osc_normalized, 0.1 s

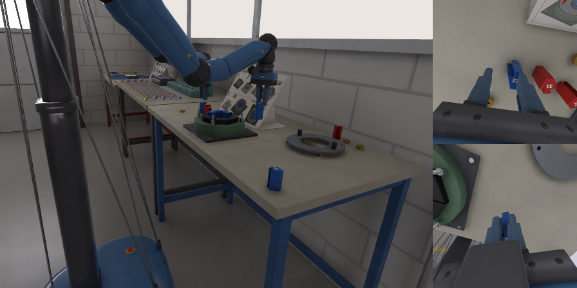R 612 -122 184, 1 1 -100, 59 -81 0, 14. L 600 499 92, 0 0 -100, 5 -100 0, 42. Base. Camera -5 -1066 402, 39 86 -34, 92 -40 4

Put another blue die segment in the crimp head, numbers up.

[0.000, 0.000, 0.000, -0.002, 0.006, 0.000, 0.84, 0.000, 0.000, 0.000, 0.000, 0.000, 0.000, 0.10, -0.020, 0.012, -0.026]
